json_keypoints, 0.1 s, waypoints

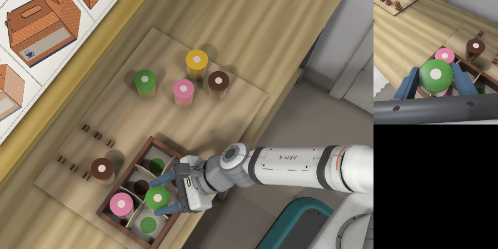R 510 240 195, 50 59 -63, 76 -65 0, 53. Base. Camera 313 392 1334, 21 -27 -94, -79 -62 0
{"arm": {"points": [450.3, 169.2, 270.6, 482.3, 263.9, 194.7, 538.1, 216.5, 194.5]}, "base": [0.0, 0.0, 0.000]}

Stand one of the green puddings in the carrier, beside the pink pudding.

{"arm": {"points": [454.2, 205.0, 267.6, 489.3, 296.8, 191.2, 539.8, 253.8, 191.4]}, "base": [-0.4, 0.0, 0.000]}
